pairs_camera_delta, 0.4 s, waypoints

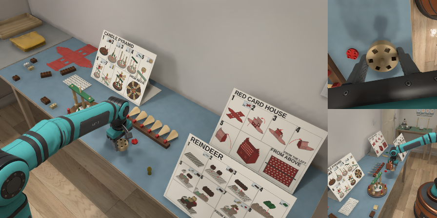R -194 161 1321, -1 74 68, -65 51 -56, 58. Base. Camera 1081, 1 -73 -68

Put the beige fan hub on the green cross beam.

position x=-90 y=-144 z=+4 rotation rx=+0.1 ry=+8.0 rz=+7.6 grip=-10
